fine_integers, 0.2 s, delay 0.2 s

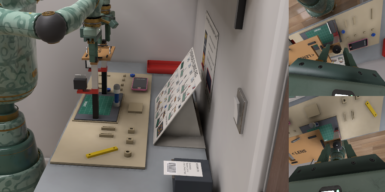R 417 -111 277, 3 0 -100, -3 -100 0, 44. L 419 146 276, 3 0 -100, 54 84 2, 44. Base. Camera 656 -1549 741, -3 92 -39, 100 5 4
41731,-11053,27674,31384,-452,413,4357,41923,14607,27552,8707,29909,132,4353,0,0,0

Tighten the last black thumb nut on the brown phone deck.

41764,-11107,27614,27844,14253,390,4357,41903,14591,27562,-6211,30542,-25,4353,0,12,2
